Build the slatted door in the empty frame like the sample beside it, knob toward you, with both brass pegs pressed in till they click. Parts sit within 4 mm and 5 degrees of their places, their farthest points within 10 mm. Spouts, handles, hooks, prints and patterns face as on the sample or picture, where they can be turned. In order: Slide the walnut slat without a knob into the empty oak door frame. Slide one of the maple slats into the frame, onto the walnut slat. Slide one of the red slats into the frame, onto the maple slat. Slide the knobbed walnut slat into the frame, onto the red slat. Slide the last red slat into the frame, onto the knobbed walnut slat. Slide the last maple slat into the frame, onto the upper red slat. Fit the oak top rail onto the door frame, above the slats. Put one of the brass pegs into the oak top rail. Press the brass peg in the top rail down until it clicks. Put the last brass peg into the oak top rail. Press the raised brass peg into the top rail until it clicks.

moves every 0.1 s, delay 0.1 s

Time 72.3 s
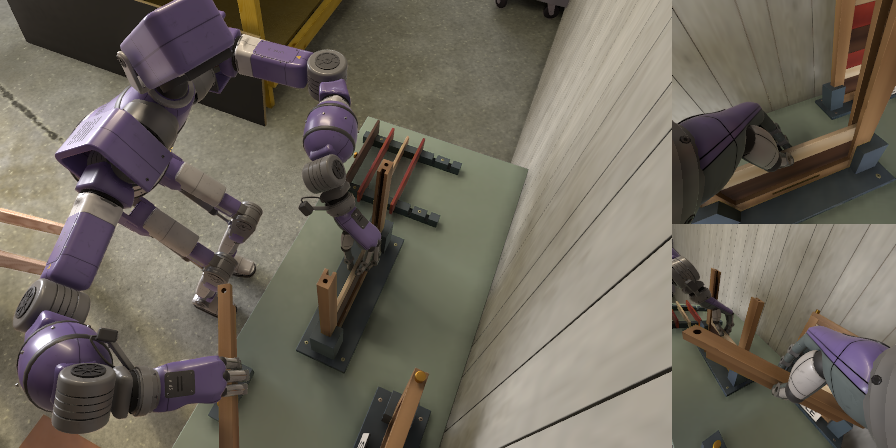C558 R453695300523594525596474508018t516529625i522562626m504562625r487564621e374695327 L508734368488593465410504542003t515462625i521444626m504444626r487442622e493690471

Lt500501500i500499500m500499500r500499500
L500499500i500498500m500498500r500498500
L500493500t500501500i500497500m500497500r500497500
L499485501t500502500i500497500m500497500r500496500
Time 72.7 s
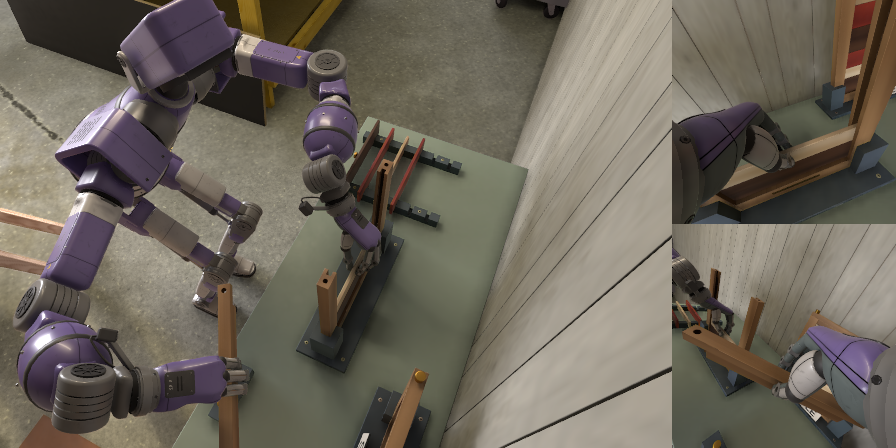C558 R453695300523594525596474508018t516529625i522562626m504562625r487564621e374695327 L508734368488593465410504542007t515464625i521442627m504442626r487441622e493690471

L495480505t500507499i500493499m500493499r500493500
L488480510t500506499i500495499m500496499r500495500
L476486520t500504499i500497499r500499500e504488517
L466493530t500501500
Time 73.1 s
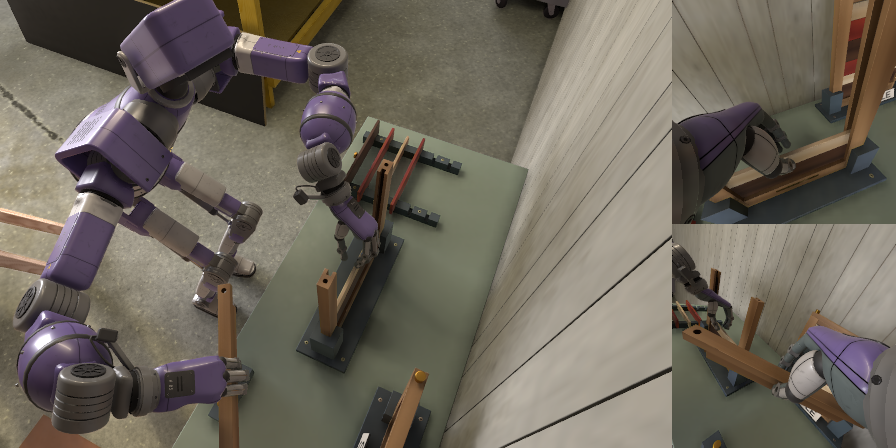C558 R453695300523594525596474508018t516529625i522562626m504562625r487564621e374695327 L505726371488593465409505542019t515470625i521436626m504436625r487435622e493687473

L467499541i500501500
L475502547
L494503551e505501549
L509504554501500500500e502500555
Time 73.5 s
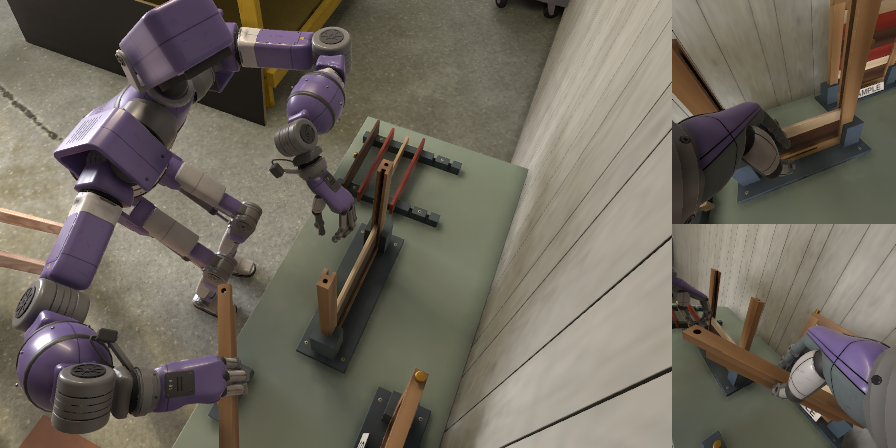C558 R453695300523594525596474508018t516529625i522562626m504562625r487564621e374695327 L493725387489593465410505542019t515470625i521437625m504436625r488436622e496685486

L520504554e498502559
L524503553e493501558
L526504552501500500500e489503556
L528505550e485501553
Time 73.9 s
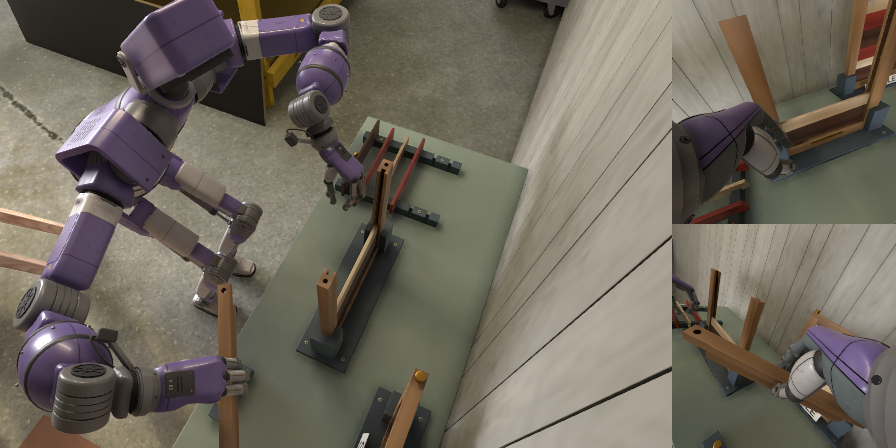C558 R453695300523594525596474508018t516529625i522562626m504562625r487564621e374695327 L502727409489593465409505542019t515470625i521437625m504436625r488436622e495686509

L532506547501500500500e484504546
L537507545e483504540
L542509540e485505532
L544507536e487502524
